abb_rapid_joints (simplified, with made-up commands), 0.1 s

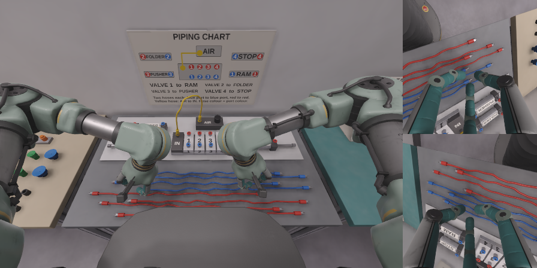R joints 87 26 -108 129 121 -120 72, 348 -170 145, 2 -36 -93, 28 90 -34, 20, tips 0 -18 147, 16 9 147, -16 9 146. L joints 86 32 -108 133 123 -125 70, 328 209 147, -1 39 -92, -21 90 39, 20, tips 0 18 147, 16 -9 147, -16 -9 147. Torso joints 460. Base. Head 0 50. Camera 103 0 671, 64 0 -77, 0 -100 0
T_ROB_R: MoveAbsJ [87.0,26.2,-108.3,128.9,120.6,-120.4,72.1], v10, fine, tool0;
T_ROB_R: g_MoveTo 20.4;
T_ROB_R: Set_thumb [0.0,-18.5,146.5];
T_ROB_R: Set_index [15.7,9.3,146.7];
T_ROB_R: Set_middle [-15.6,8.9,146.5];
T_ROB_L: MoveAbsJ [85.8,31.9,-108.0,133.4,123.2,-124.9,70.2], v10, fine, tool0;
T_ROB_L: g_MoveTo 20.3;
T_ROB_L: Set_thumb [0.0,18.1,146.6];
T_ROB_L: Set_index [15.6,-8.8,146.8];
T_ROB_L: Set_middle [-16.1,-8.9,146.7];
Set_torso [460.2];
Set_base [0.0,0.0,0.0];
Set_head [0.0,50.1];

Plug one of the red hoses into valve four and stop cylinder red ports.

T_ROB_R: MoveAbsJ [86.2,27.8,-116.9,134.9,119.5,-123.9,74.6], v400, fine, tool0;
T_ROB_R: g_MoveTo 20.6;
T_ROB_R: Set_thumb [0.0,-18.8,146.5];
T_ROB_R: Set_index [15.7,9.7,146.7];
T_ROB_R: Set_middle [-15.7,9.0,146.5];
T_ROB_L: MoveAbsJ [84.2,27.6,-115.0,136.3,123.9,-128.1,77.3], v300, fine, tool0;
T_ROB_L: g_MoveTo 20.5;
T_ROB_L: Set_thumb [0.0,18.0,146.6];
T_ROB_L: Set_index [15.9,-8.9,147.0];
T_ROB_L: Set_middle [-16.4,-9.0,146.8];
